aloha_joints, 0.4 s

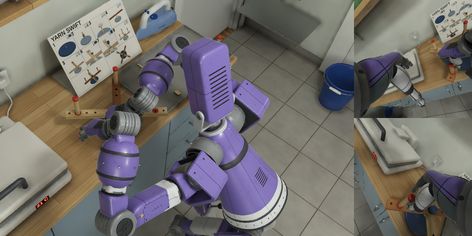R joints 144 6 -84 108 76 -87 85, 426 136 193, 0 0 -100, 95 32 0, 21, tips 15 22 124, 15 72 125, 7 44 74, -10 40 66. L joints 153 71 -61 120 100 -111 50, 375 279 336, 0 0 -100, -100 0 0, 96, tips 15 12 123, 21 -106 124, 4 -106 125, -13 -107 122. Torso joints 337. Base. Camera -130 843 1465, 25 -55 -80, -86 -50 8
[2.675, 1.242, -1.058, 2.087, 1.749, -1.942, 0.871, 1.00, 0.015, 0.012, 0.123, 0.021, -0.106, 0.124, 0.004, -0.106, 0.125, -0.013, -0.107, 0.122, 2.519, 0.113, -1.460, 1.885, 1.335, -1.527, 1.476, 0.22, 0.015, 0.022, 0.124, 0.015, 0.072, 0.125, 0.007, 0.044, 0.074, -0.010, 0.040, 0.066, 0.337, 0.000, 0.000, 0.000]

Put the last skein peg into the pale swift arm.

[2.675, 1.240, -1.059, 2.088, 1.749, -1.942, 0.872, 1.00, 0.015, 0.012, 0.123, 0.021, -0.106, 0.124, 0.004, -0.106, 0.125, -0.013, -0.107, 0.122, 2.588, 0.227, -1.374, 1.916, 1.448, -1.576, 1.394, 0.22, 0.015, 0.022, 0.124, 0.015, 0.072, 0.125, 0.007, 0.044, 0.074, -0.010, 0.041, 0.066, 0.338, 0.000, 0.000, 0.000]
